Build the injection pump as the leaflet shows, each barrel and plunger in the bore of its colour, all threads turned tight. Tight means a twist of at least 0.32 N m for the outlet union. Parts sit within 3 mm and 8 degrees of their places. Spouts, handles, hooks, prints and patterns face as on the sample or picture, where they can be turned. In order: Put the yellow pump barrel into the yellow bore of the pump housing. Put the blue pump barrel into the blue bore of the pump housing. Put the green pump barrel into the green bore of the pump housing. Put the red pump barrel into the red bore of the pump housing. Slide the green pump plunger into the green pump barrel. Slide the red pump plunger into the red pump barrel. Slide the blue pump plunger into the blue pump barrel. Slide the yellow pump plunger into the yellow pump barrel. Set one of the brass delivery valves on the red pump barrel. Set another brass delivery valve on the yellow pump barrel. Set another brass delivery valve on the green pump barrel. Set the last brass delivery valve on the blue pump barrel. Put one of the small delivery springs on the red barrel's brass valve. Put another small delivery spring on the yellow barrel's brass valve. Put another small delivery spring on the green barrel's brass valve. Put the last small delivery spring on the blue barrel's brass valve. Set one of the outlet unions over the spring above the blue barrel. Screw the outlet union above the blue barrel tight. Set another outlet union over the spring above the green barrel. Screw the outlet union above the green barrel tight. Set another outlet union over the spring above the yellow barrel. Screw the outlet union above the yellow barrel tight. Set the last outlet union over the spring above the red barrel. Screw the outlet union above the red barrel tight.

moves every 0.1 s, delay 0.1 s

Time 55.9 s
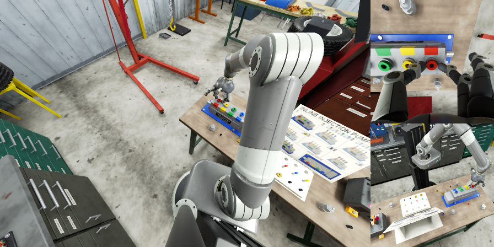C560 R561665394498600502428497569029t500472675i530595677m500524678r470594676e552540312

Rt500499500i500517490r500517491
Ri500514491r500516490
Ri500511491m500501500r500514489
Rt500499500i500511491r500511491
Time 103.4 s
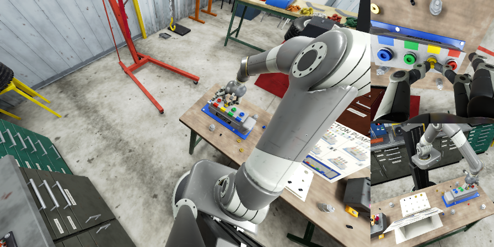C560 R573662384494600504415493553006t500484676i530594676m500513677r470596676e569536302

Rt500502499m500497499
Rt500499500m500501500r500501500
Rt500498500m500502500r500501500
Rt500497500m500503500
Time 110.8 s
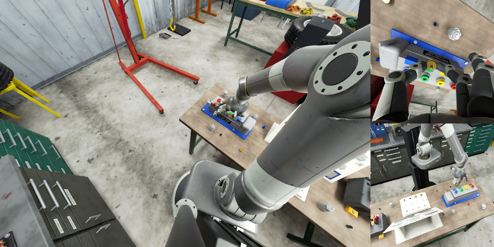C560 R572661363506599514406500534021t500475675i530595676m500519677r470595676e560524281

R484482547
R484484548e495510525
R485492545
R486503539
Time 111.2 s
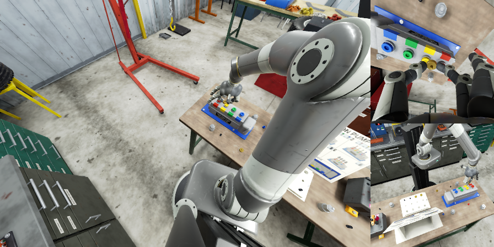C560 R564654384505599514406500534021t500475675i530595676m500519677r470594676e559528292

R491510527
R496512513
R499509504
R500504500
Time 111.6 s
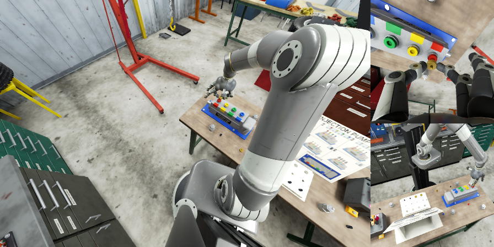C560 R561658393505599514406500534021t500475675i530595676m500519677r470594676e558534302

hold
hold
hold
R500500500
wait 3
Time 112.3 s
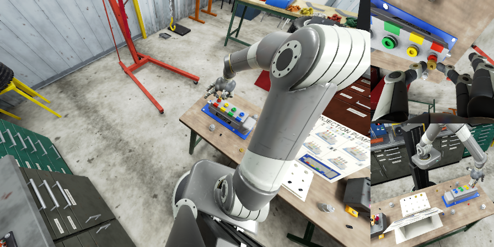C560 R561659394505599515406500534021t500475675i530595676m500519677r470594676e558534302

R499503500
R499507501
R499508501
R500507501
R500505500
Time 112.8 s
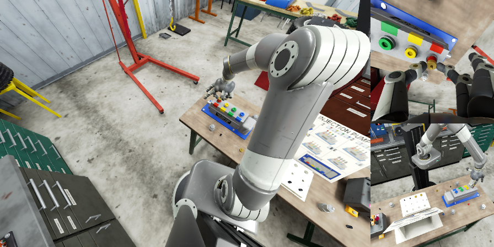C560 R560661394505599514406500534021t500475675i530595676m500519677r470594676e558535304

R500504500
hold
hold
hold
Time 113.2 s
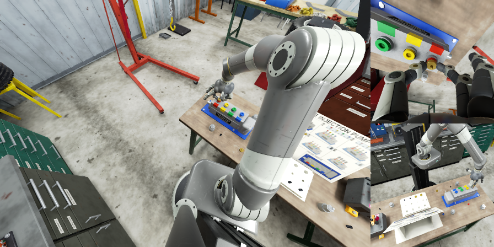C560 R560663394505599514406500534021t500475675i530595676m500519677r470594676e558536305

Rt500505499m500493498
Rt500500499m500499500
Rt500498500m500501500
Rt500497500m500503500
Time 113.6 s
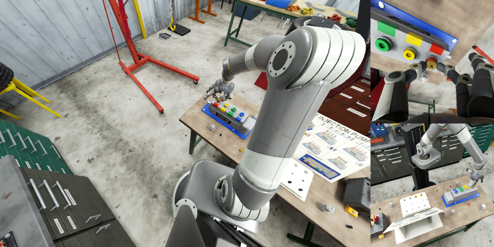C560 R560663394505599515406500534022t500475676i530595676m500520678r470594676e558536305

Rt500496500m500504500
hold
Rt500498500i500510495m500504500r500510495
Ri500517491m500503500r500519489
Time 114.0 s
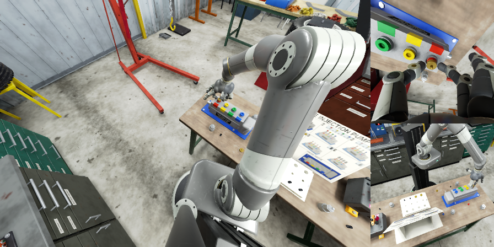C560 R560663394505599515406500534029t500471676i530595676m500524678r470594676e558536305

Ri500517490m500503500r500520489
Ri500516489r500519487
Ri500515489r500512491
Rr500508493
